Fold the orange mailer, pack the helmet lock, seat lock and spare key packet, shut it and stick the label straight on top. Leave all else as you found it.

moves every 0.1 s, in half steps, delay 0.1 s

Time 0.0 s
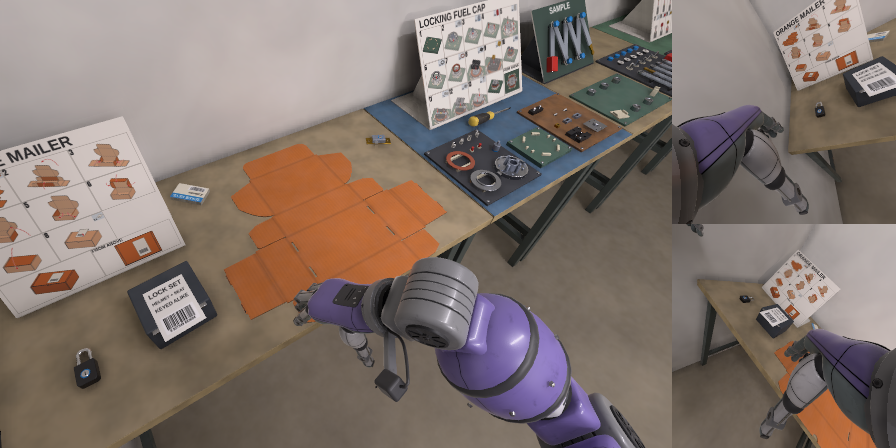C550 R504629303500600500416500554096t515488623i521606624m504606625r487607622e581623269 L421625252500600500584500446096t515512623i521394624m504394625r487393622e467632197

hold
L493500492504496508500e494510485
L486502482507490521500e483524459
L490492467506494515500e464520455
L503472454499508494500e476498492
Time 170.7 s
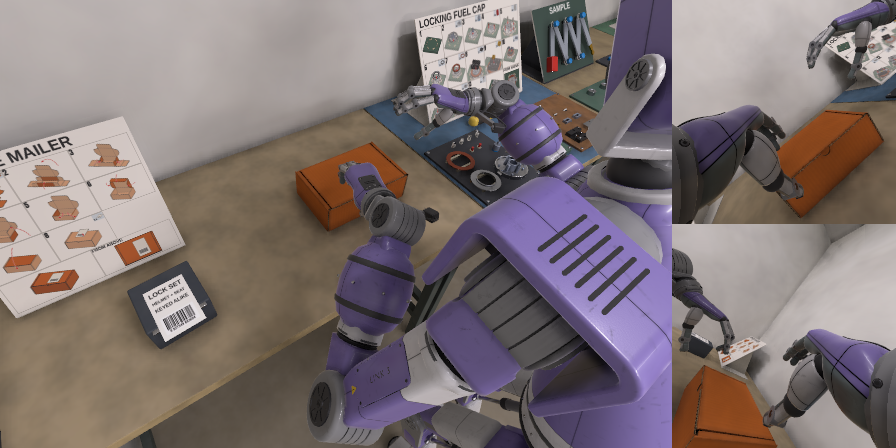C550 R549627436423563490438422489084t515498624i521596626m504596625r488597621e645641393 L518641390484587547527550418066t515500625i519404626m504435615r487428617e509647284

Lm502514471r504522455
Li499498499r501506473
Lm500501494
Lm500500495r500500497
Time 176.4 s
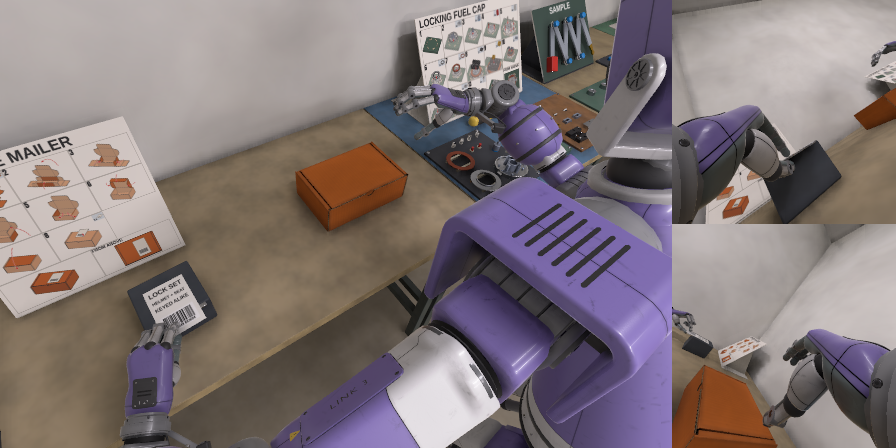C550 R549627436423563490438422489084t515498624i521596626m504596625r488597621e645641393 L435656316488550586507586450001t515466624i516444626m506456575r490460566e485599251

Lt500496500i500501499
Lt500496500
Lt500495500
Lt500495500
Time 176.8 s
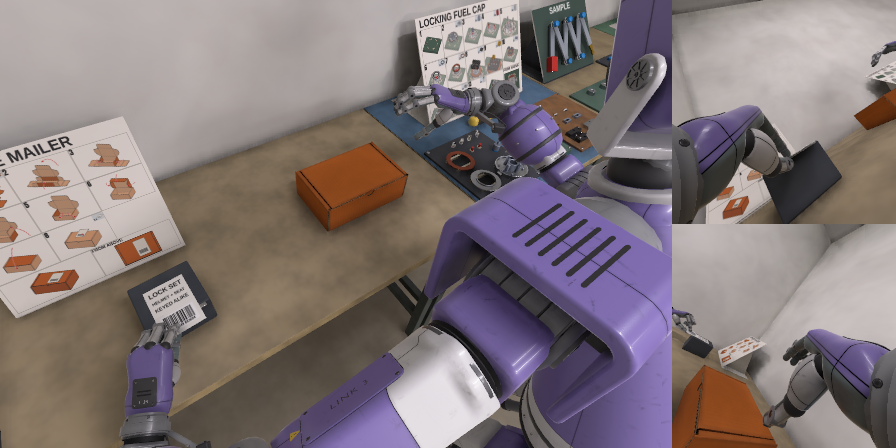C550 R549627436423563490438422489084t515498624i521596626m504596625r488597621e645641393 L435656316488550586507586450000t515462624i516445626m506456575r490460566e485599251

Lt500497499i500505499m500500499
Lt501494497i502510497m500500497r500500497
Lt501494497i502511496
Lt501492497i502511496m500500497r500500497
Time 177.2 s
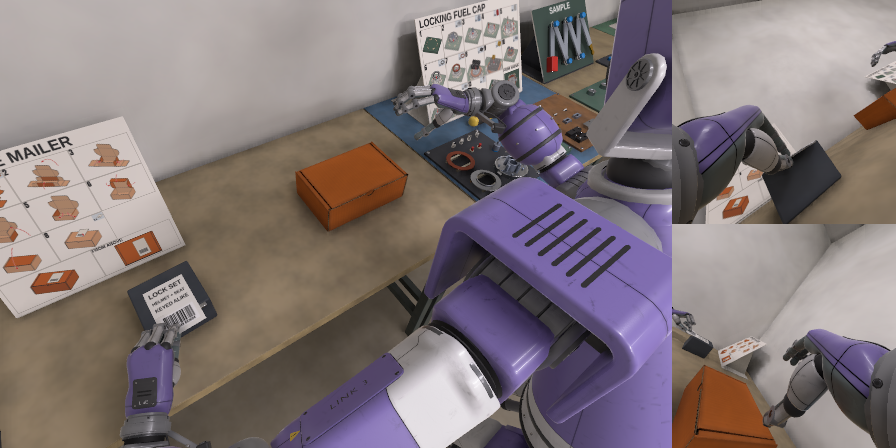C550 R549627436423563490438422489084t515498624i521596626m504596625r488597621e645641393 L435656316488550586507586450000t515459624i516446626m506456573r490460565e485599251

Lm500500497r500500497
Li501509497m500500497
Lm500500497r500500497
hold
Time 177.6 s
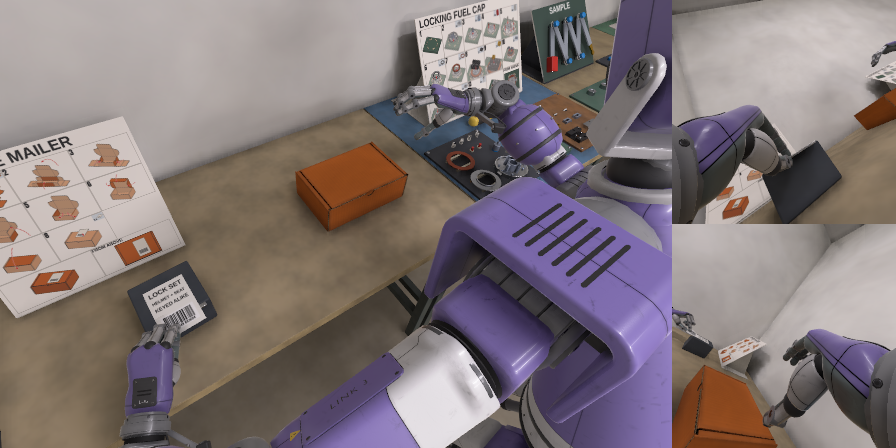C550 R549627436423563490438422489084t515498624i521596626m504596625r488597621e645641393 L435656316488550586507587450000t515459624i517447626m506456569r490460561e485599251

Lm500500497r500499497
L500496500
L499484502t502492498m500500497r500499498
L498472503
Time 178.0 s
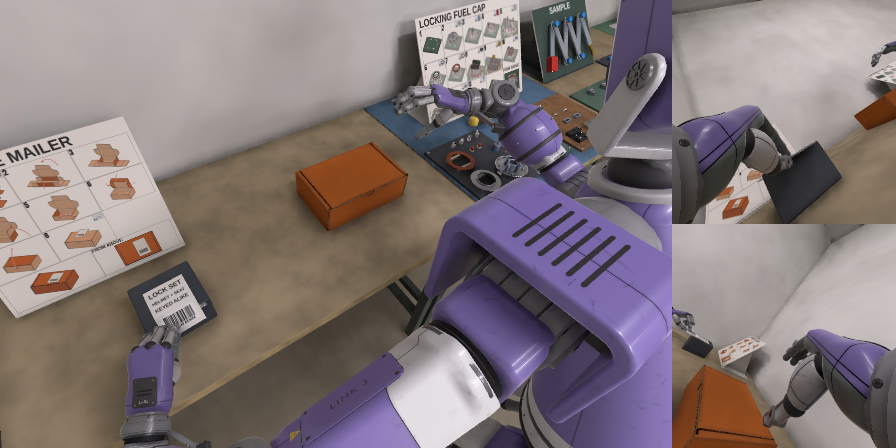C550 R549628436423563490438422489084t515498624i521596626m504596625r488597621e645641393 L435656316488550586507586450000t514459624i516447626m506456566r490459558e485598251

L498468503m500499498r500499499
L498466503
L498468503
L498468503
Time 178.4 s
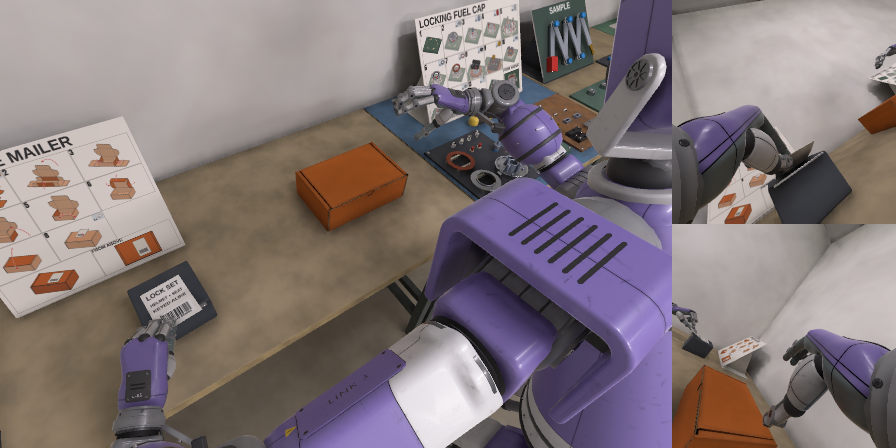C550 R549627436423563490438422489084t515498624i521596626m504596625r488597621e645641393 L435649316488550586507586450000t515459624i517448625m506455564r490458557e484592251

L496468505
L496464505
L496456505
L496448505
